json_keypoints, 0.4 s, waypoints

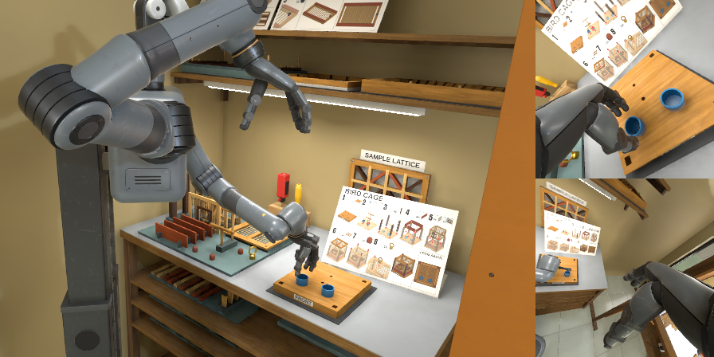R 300 -242 1441, 0 0 -100, 100 0 0, 96, tips 17 -13 122, 29 106 123, 6 107 125, -18 107 121. L 511 98 913, -12 -2 -99, -76 -65 11, 51, tips 17 -13 124, 27 -81 124, 6 -80 124, -13 -40 66. Camera 94 -1093 1588, 22 93 -29, 98 -21 6
{"right": {"points": [300.1, -241.6, 1560.7, 242.1, -241.6, 1440.7, 358.1, -241.6, 1440.7], "thumb": [16.9, -12.7, 121.9], "index": [29.1, 106.0, 123.5], "middle": [5.6, 107.0, 124.6], "ring": [-18.0, 106.8, 121.1]}, "left": {"points": [525.2, 99.9, 1032.3, 483.8, 74.7, 917.0, 537.4, 120.4, 909.5], "thumb": [16.8, -13.2, 123.7], "index": [26.6, -80.7, 124.5], "middle": [5.6, -80.3, 124.3], "ring": [-13.1, -40.4, 66.4]}}

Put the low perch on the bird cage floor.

{"right": {"points": [300.6, -241.2, 1560.6, 242.6, -241.2, 1440.6, 358.6, -241.4, 1440.6], "thumb": [16.8, -12.7, 121.9], "index": [29.1, 105.9, 123.5]}, "left": {"points": [525.8, 101.1, 1038.0, 486.7, 78.0, 922.4, 535.4, 119.5, 915.5], "thumb": [16.8, -18.2, 123.7], "index": [25.6, -75.5, 124.5], "middle": [5.6, -75.3, 124.3], "ring": [-13.3, -40.5, 66.0]}}
